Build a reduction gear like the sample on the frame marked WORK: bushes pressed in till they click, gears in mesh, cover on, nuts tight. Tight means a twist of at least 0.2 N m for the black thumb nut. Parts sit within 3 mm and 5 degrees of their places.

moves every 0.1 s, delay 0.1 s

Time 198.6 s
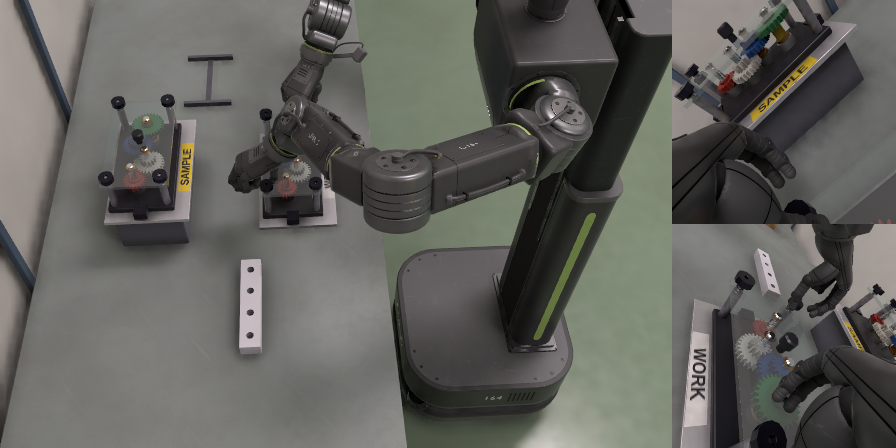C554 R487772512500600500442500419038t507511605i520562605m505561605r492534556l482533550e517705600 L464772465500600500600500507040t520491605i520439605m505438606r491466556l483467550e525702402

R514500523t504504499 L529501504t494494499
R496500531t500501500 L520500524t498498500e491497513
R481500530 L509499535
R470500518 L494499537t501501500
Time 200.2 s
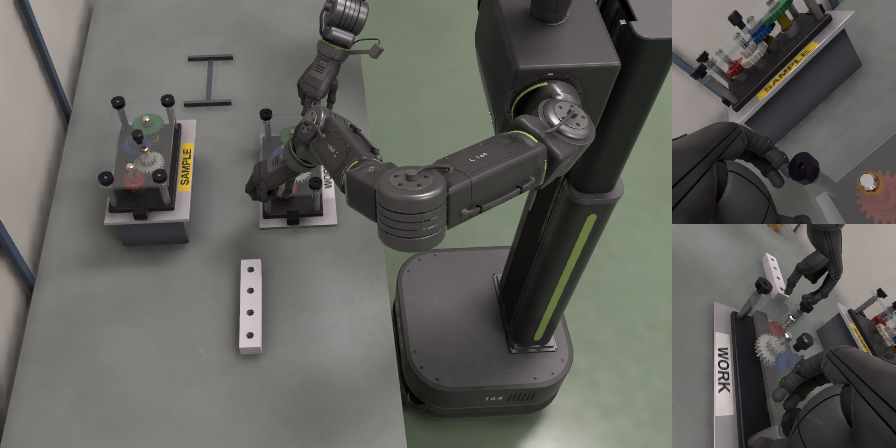C554 R490772517500600500442500418035t514518605i520562605m507569606r492534556l482533550e523705606 L471773464499600500600501508035t512482604i518431606m505438605r491466556l483467550e524701403

R468501506m498490498 L483500531i501512499
R476500490i498494500m499495499 L477500516i501510499m501506500
R489499475m500499500e478495474 L474499496i500503500m501505500
R506499468 L481499475i500499500m500501500
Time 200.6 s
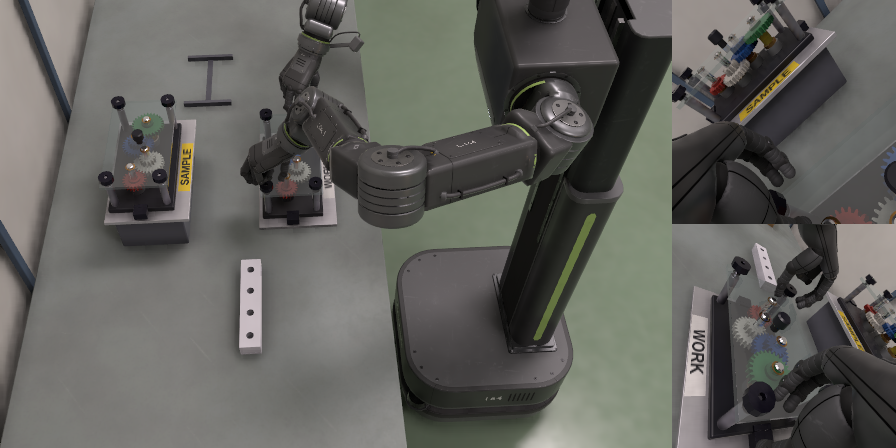C554 R481773519501600499442500419031t512517604i520562605m505560605r492534556l482533550e519704602 L465773474500600500600500507031t512483605i520440605m505438605r491466556l483467550e520702410

R521499469 L493500464
R531499483m500501500 L509499465
R536499496t510505501 L521500470t492496499e518499475
R528499510t512510501 L528500484t490491499e512497485
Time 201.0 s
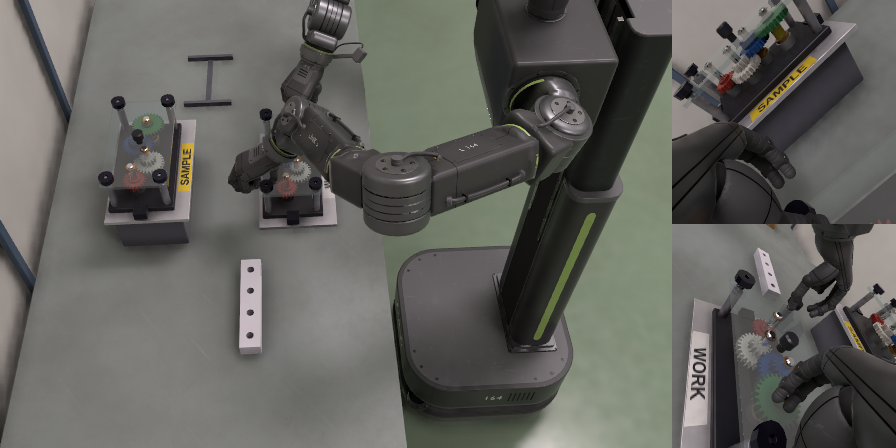C554 R485773512501600500442500419039t503509604i519561606m505561605r492534556l482533550e517704599 L463773466500600500600500507040t524491605i520439605m505438605r491466556l483467550e523703405

R514500523t504505500 L528500504t494494499
R495500531t500501500 L520500524t498499500
R481500530 L509499535
R470501518 L494500536
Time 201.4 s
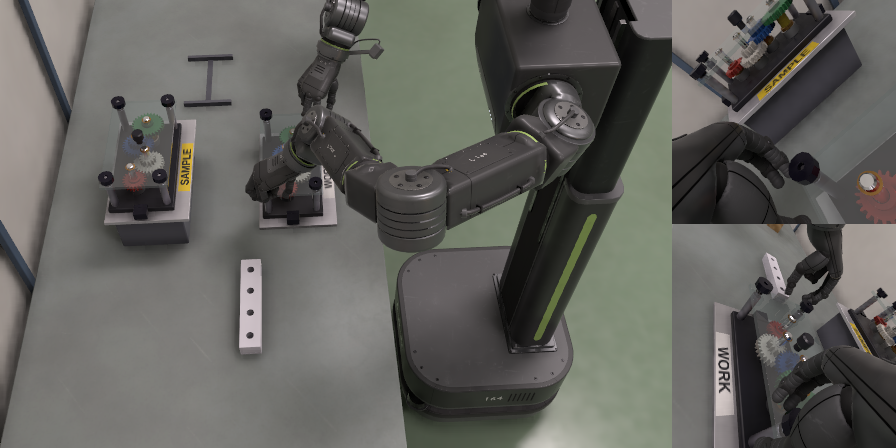C554 R491772516500600500442500418033t514518605i519561606m506565606r492534556l482533550e522705605 L471773463499600500600501507033t512482604i518435605m505438605r491466556l483467550e526702401

R468501506m499490499e491495489 L483500531i502512500
R476500490e482494479 L477499516t501500500i501511499
R489499476i500497499m500499500 L475499496i500503500m501505499
R506499468i500500499 L481499475i500499500m501501500
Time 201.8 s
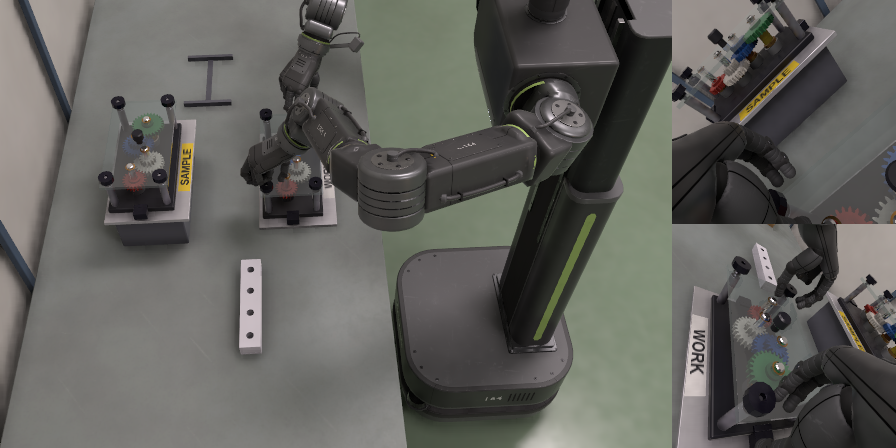C554 R481773519501600499442500419031t513518605i520562606m505561605r492534556l482533550e521704604 L466773473500600500600500507032t512483604i520440605m505437605r491466556l483467550e520703409

R521499470 L492500464e512500481
R531499483i500501500 L508499465
R536499496t509505500 L521499471t492496500
R528499510t512509500 L528500484t487490500
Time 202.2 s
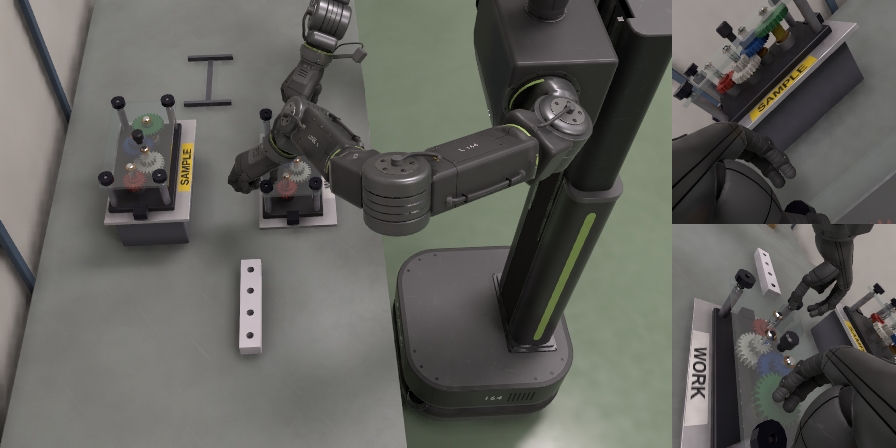C554 R485773512500600500442500419039t504510604i520562605m505561605r492534556l482533550e517704599 L462773466500600500600500507040t524491605i520439605m506439605r491466556l483467550e523703405

R513500523t504504499 L529500503t493494499
R495500531t500501500 L521500524t498498500
R481500530t498499500e513496513 L509499536e483497526
R471500518e501493499 L494500537t501501500
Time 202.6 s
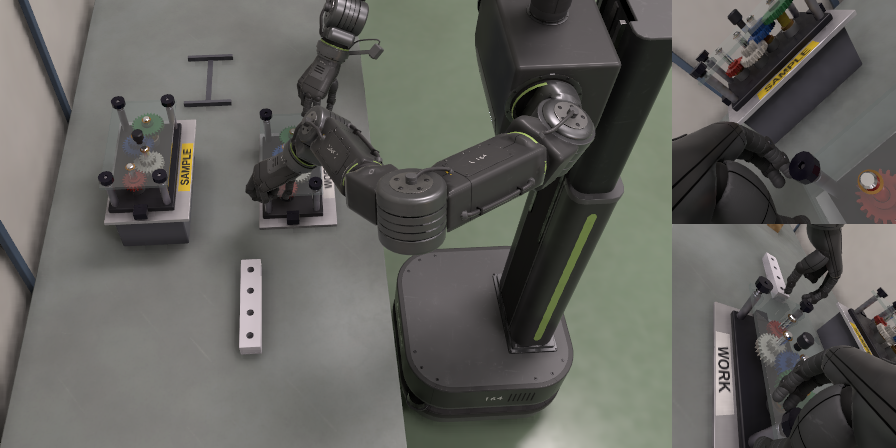C554 R490773517500600499442500418035t514518604i520562605m507569606r492534556l482533550e523705606 L471773464499600500600501508034t511482604i518432606m506439605r491466556l483467550e524702403

R468500506m498490498 L483500532t501501500i501511499
R477500490i498494500 L477499516i501510499m501506499
R489499475m500499500 L474499496i500503500m500505499
R506499467i500499500m500501500 L481499475i501500501m500501500
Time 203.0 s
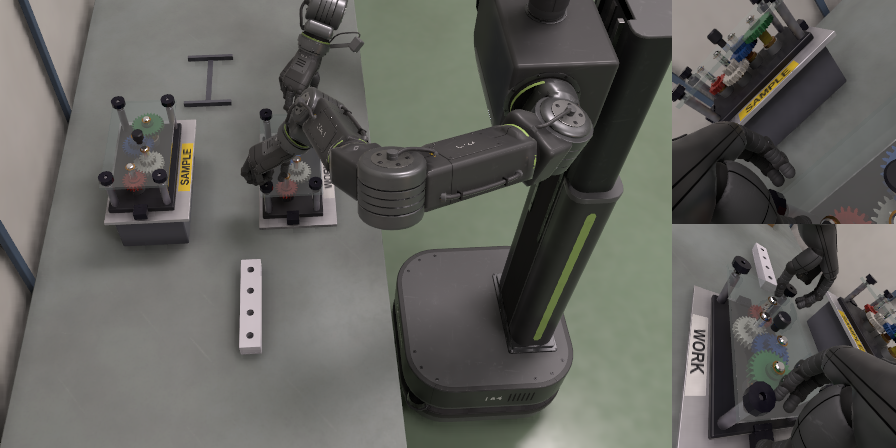C554 R481773519501600499442500419032t513517604i520562605m505560605r492534556l482533550e519703602 L465773474500600500600500507031t512483604i520440605m506438605r491466556l483467550e520702410

R520500469 L492500464
R531499483m500501500 L509500465i500499500
R536499497t510505500 L521500471t492496500e518498475
R528499510t512510500 L528500484t487490500
